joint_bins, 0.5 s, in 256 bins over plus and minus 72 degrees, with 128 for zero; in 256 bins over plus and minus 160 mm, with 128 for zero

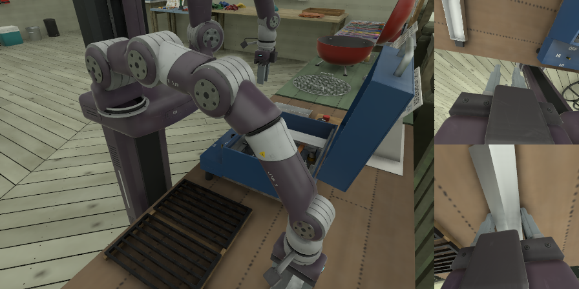R joints 5 76 8 57 1 39 -90, 567 -234 14, -1 1 -100, 99 -11 -1, 58. L joints 56 -6 43 118 0 25 -56, 201 397 218, 0 0 -100, 0 -100 0, 28. Torso joints 727. Base. Camera 590 -578 594, -44 70 -56, 85 53 0

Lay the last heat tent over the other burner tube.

128 119 130 135 128 128 128 129 128 128 128 128 128 128 128 75 128 128 128 128
